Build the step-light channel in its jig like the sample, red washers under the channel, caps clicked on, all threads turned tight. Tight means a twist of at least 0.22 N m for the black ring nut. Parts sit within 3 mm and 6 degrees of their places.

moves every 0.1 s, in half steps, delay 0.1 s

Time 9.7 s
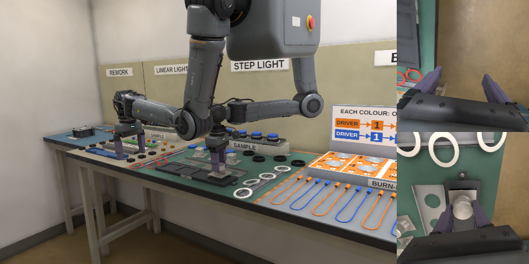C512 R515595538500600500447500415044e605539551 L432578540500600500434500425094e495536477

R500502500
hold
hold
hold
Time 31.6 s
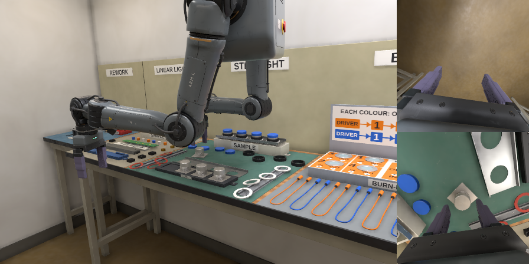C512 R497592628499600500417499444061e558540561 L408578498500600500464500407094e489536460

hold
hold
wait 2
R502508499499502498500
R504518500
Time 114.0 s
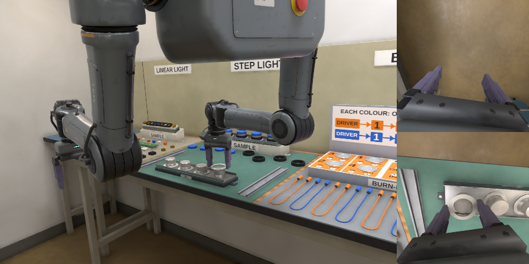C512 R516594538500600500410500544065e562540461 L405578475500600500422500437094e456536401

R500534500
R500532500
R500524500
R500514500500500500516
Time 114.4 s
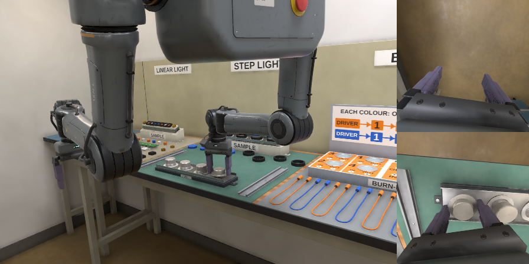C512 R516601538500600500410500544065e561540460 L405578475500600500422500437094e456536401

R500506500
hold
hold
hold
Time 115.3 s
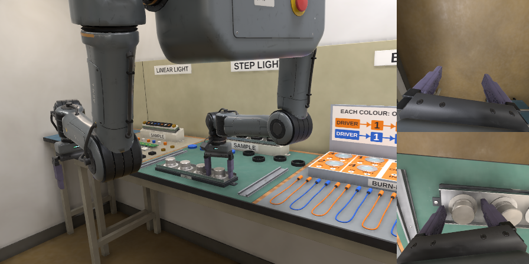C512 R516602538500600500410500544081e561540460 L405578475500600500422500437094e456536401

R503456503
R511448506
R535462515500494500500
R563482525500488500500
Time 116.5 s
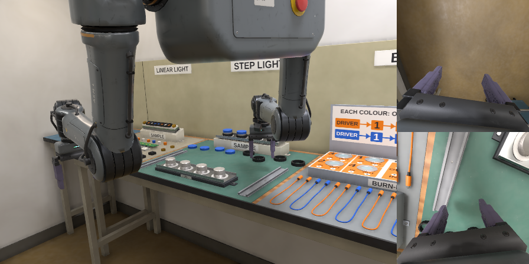C512 R564592557499600500401499516073e563540465 L405578475500600500422500437094e456536401

R616498550500480500500
R615498548502482499500
R609500544501482497500
R596500539501484497500
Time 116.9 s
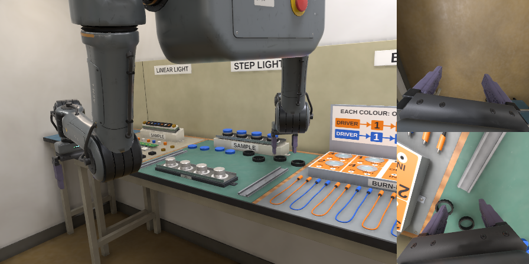C512 R589592568500600500400500501073e568537478 L405578475500600500422500437094e456536401

R567504528500488500500
R540510515500492500500
R516524506
R503534501
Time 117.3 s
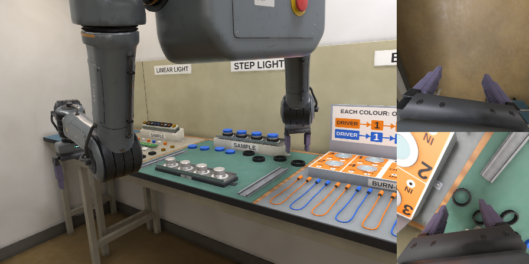C512 R603593573500600500400500493073e575533487 L405578475500600500422500437094e456536401

R499530498
R500520500
hold
hold
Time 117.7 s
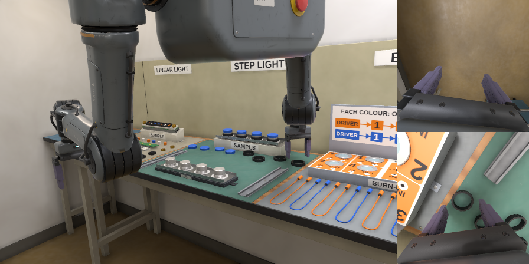C512 R603599573500600500400500493073e576533487 L405578475500600500422500437094e456536401

hold
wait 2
R500506496
R501512493
R501522493
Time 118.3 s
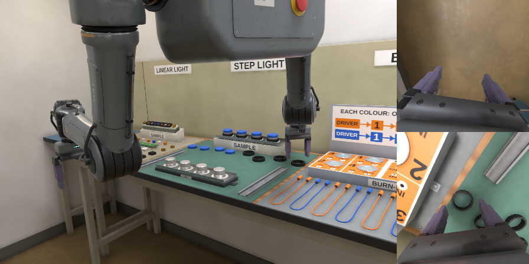C512 R603599573500600500400500493073e576533487 L405578475500600500422500437094e456536401

R501526497
R500522500
R500512500
R500506500
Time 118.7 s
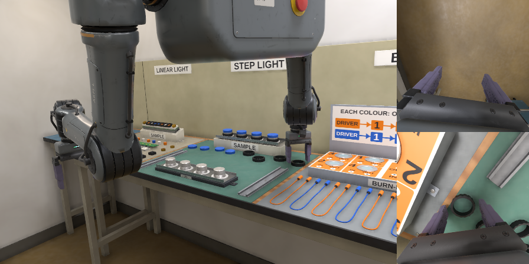C512 R603604572500600500400500493073e577533487 L405578475500600500422500437094e456536401

hold
hold
R500498500500500500478
R500500500
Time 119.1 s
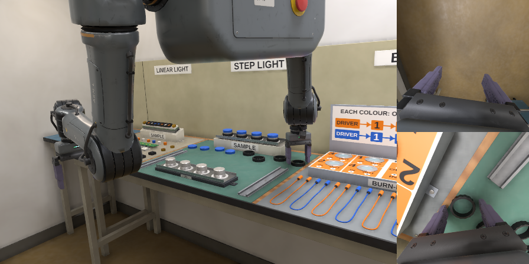C512 R603605572500600500400500493073e577533487 L405578475500600500422500437094e456536401

hold
hold
hold
hold
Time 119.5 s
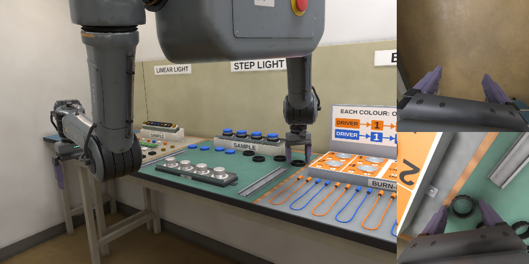C512 R603605572500600500400500493073e577533487 L405578475500600500422500437094e456536401

hold
hold
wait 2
R500488500
R495470498500496500500
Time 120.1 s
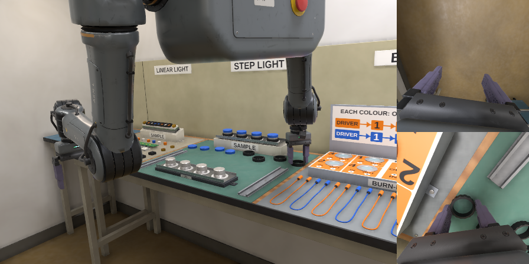C512 R603605572500600500400500493056e577533487 L405578475500600500422500437094e456536401

R473446488500482500500
R445428478500466500500
R416438467500448500500
R395460459498434501500
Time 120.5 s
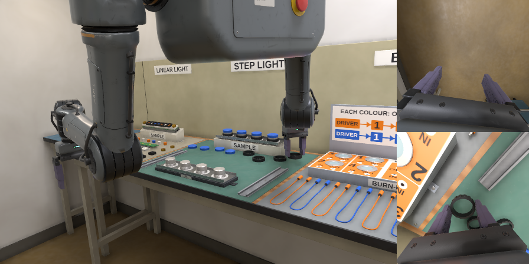C512 R597594569500600501402500480056e573535482 L405578475500600500422500437094e456536401

R386482454498428501500
R384496455498428501500
R384502455500426500500
R384500455500426500500
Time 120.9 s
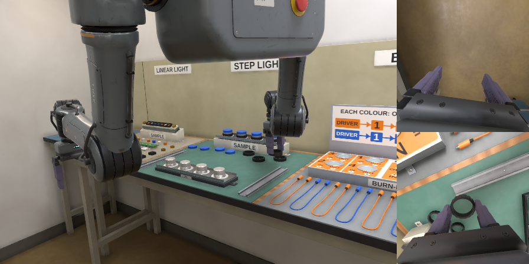C512 R573589560500600500425500433056e562539472 L405578475500600500422500437094e455536401

R384500455498428501500
R385500456498428501500
R385500456501428502500
R387500456501428502500
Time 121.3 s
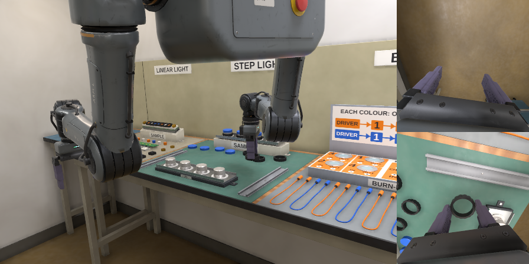C512 R547589550501600500473500404056e555539463 L405578475500600500422500437094e455536401

R389502455498430501500e472498490
R395500459498434501500e471496498
R419500470500450500500e480496500
R449502479500468500500e489498500
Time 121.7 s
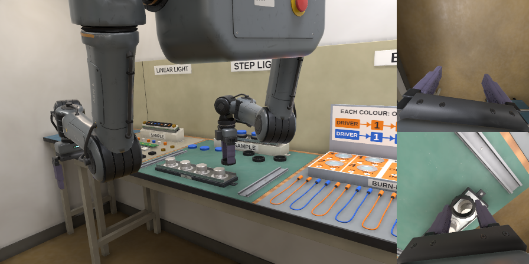C512 R523589541500600500526500403056e550539460 L405578475500600500422500437094e456536401

R476506491498484501500e496500502
R493508499e501500502
R501506502
hold
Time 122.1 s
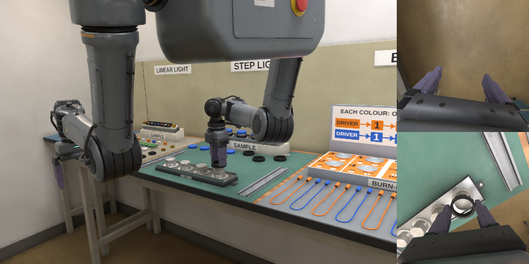C512 R515590538500600500541500409056e549539461 L405578475500600500422500437094e456536401

R500502500
hold
hold
hold
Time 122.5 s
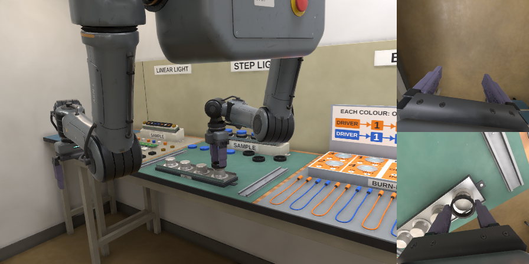C512 R516590538500600500540500409056e550539461 L405578475500600500422500437094e456536401

hold
R500502500
R500508500
R502518499
R502526499
R500528500
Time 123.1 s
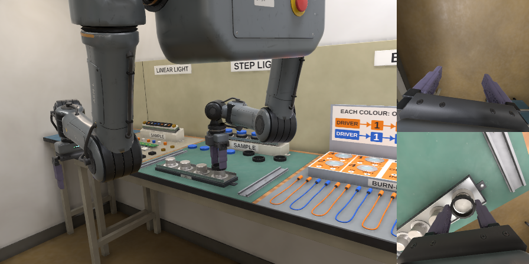C512 R516593538500600500540500409056e551539462 L405578475500600500422500437094e456536401

R500526500
R500520500
R500512500
hold
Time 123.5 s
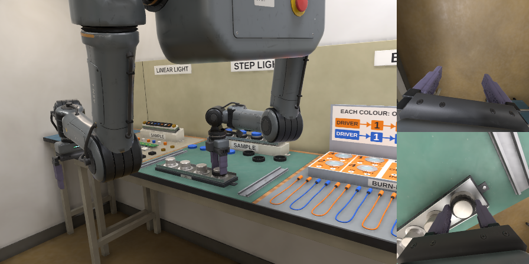C512 R516598538500600500541500409056e556540464 L405578475500600500422500437094e456536401

hold
R500504500501532502500
R500504500501566502500
R500504500500592500500
R500504500500608500500
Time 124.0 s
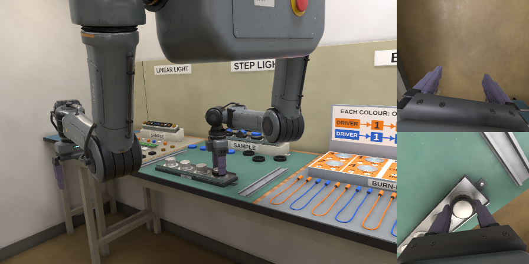C512 R516598538500600500518500402056e557540462 L405578475500600500422500437094e456536401

R500504500500616500500
R500504500500618500500
R500504500500618500500
R500504500500618500500
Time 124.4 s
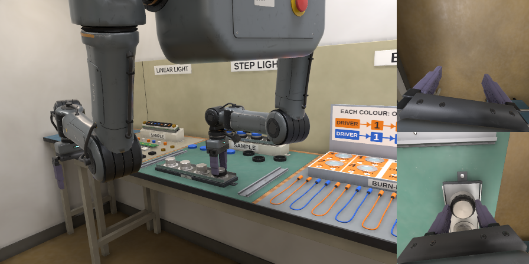C512 R516598538500600500438500422056e560540460 L405578475500600500422500437094e456536401

R500502500501618502500
R500502500501618502500
R500502500500618500500
R500502500500618500500
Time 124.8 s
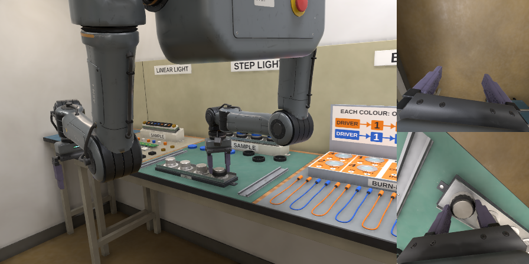C512 R515598538500600500400500499056e561540459 L405578475500600500422500437094e456536401

R500502500500620500500
R500502500499618503500
R500502500501618502500
R500502500500618500500
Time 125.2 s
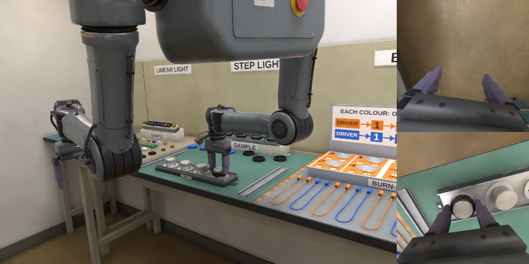C512 R515598538500600500437500578056e562540461 L405578475500600500422500437094e456536401

R500502500501618502500
R500502500501618502500
R500502500500618500500
R500502500500618500500
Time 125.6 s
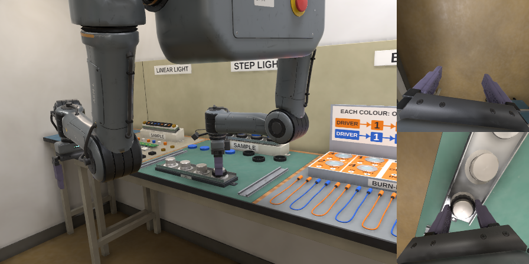C512 R515598538500600500521500598056e560540465 L405578475500600500422500437094e456536401

R500502500500618500500e485496515
R500502500500614500500e488498507
R500502500500600500500e491500504
R500502500500580500510
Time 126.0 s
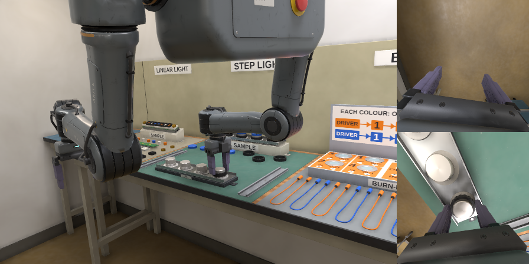C512 R515598538500600500589500546056e557539469 L405578475500600500422500437094e456536401

R500502500500548500508
hold
R500502500500476500500
R498500501501438502500
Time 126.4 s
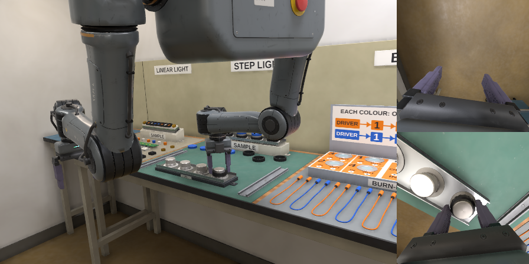C512 R516599538500600500600500509065e556538470 L405578475500600500422500437094e456536401

R498500501500410500500
R499500498500392500500
R500498500500386500500
R500500500500384500500
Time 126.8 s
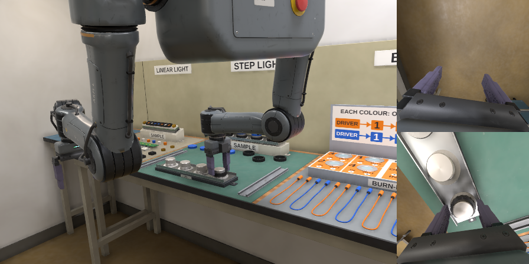C512 R515599538500600500575500566064e559539467 L405578475500600500422500437094e456536401

R500500500500384500500
R500500500501384502500
R500500500501384502500
R499500498500384500500
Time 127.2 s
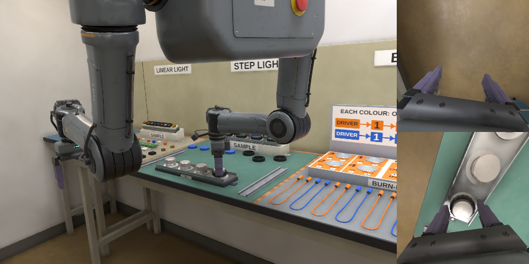C512 R515599538500600500496500600064e561540463 L405578475500600500422500437094e456536401

R500500500500384500500
R500498500500384500500
R500498500500384500500
R500500500500384500500
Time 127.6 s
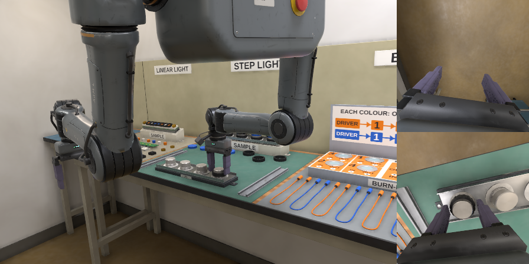C512 R515598538500600500419500559064e562540460 L405578475500600500422500437094e456536401

R500502500500384500500
R499500498500384500500
R500500500500384500500
R500500500500384500500
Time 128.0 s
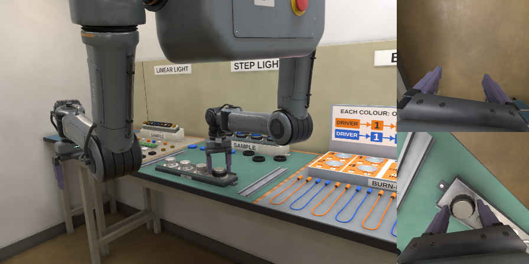C512 R515598538500600500403500474064e561540459 L405578475500600500422500437094e456536401

R500500500500384500500e485500515
R500498500500384500500
R500498500500384500500
R498500501500388500500
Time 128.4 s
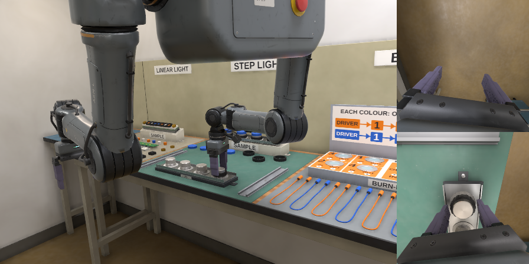C512 R516598538500600500460500409064e558540462 L405578475500600500422500437094e456536401

R500502500499402498500
R500500500499424498487
R500500500500454500500
R499500498500480500500
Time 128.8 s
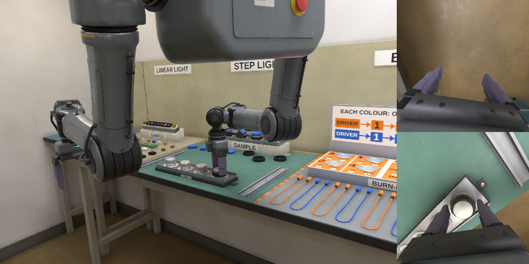C512 R516598538500600500532500405064e556539466 L405578475500600500422500437094e456536401

R500500500500494500500
hold
hold
hold
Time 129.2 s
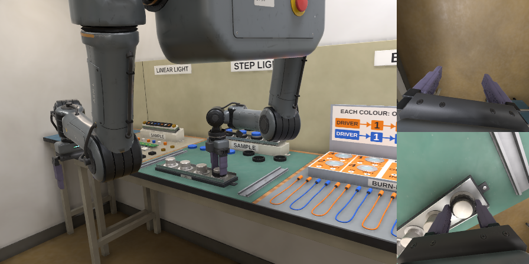C512 R515598538500600500541500409056e555539466 L405578475500600500422500437094e456536401

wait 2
R500500500500532500500
R500498500500566500500
R500498500500592500500
R500500500500608500500
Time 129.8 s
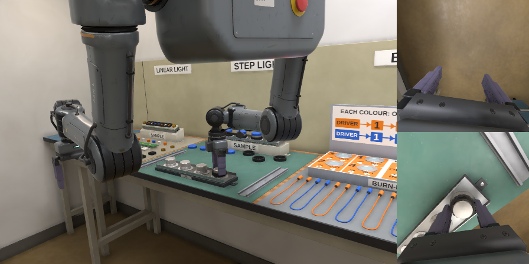C512 R515598538500600500517500401056e556539465 L405578475500600500422500437094e456536401

R500500500500614500500
R501498502500614500500
R501498502500616500500
R501498502500616500500
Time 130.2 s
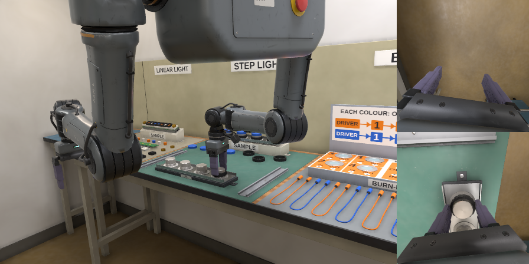C512 R515598538500600500437500422056e559540461 L405578475500600500422500437094e456536401

R500500500502616499500
R500500500502616499500
R501498502501616502500
R501498502501616502500
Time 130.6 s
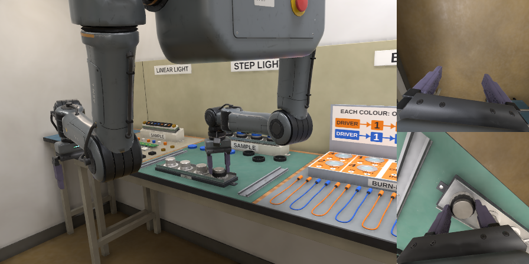C512 R515598538500600500400500500056e561540460 L405578475500600500422500437094e456536401

R500498500500616500500
R500500500500616500500
R500500500500616500500
R501498502500616500500
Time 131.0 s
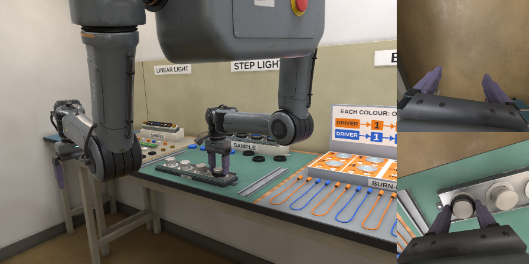C512 R515599538500600500437500578056e562540460 L405578475500600500422500437094e456536401

R501498502500616500500
R501498502500616500500
R500498500500616500500
R500498500502616499500
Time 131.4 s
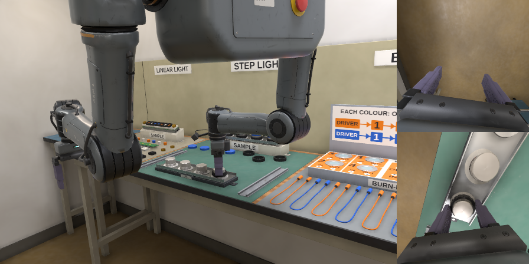C512 R515599538500600500522500598056e561540464 L405578475500600500422500437094e456536401

R501500502502616499500e493498514
R501500502500614500500
R501498502500598500500
R501498502500576500510
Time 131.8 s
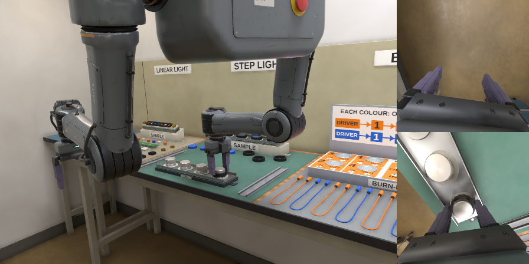C512 R515599538500600500589500545056e558539467 L405578474500600500422500437094e456536401

R501500502500546500508
hold
R500498500500476500500
R502500499500438500500
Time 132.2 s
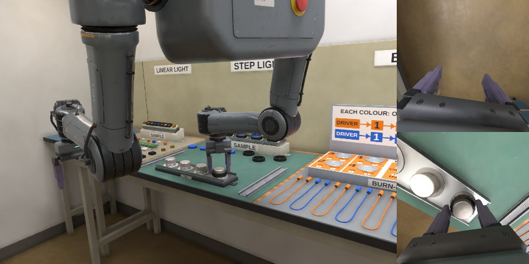C512 R515599538500600500600500508066e556539470 L405578475500600500422500437094e456536401

R502502499500410500500
R499500498500392500500
R500500500500384500500
R500500500500384500500
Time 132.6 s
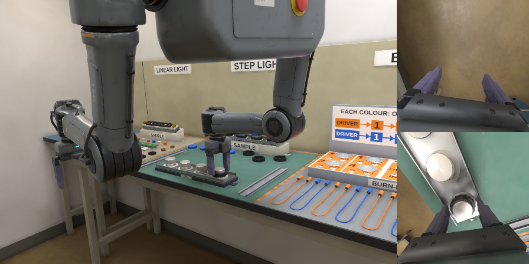C512 R515599538500600500575500566064e559539466 L405578475500600500422500437094e456536401

R500500500501384502500
R500500500501384502500
R500500500500384500500
R500500500500384500500
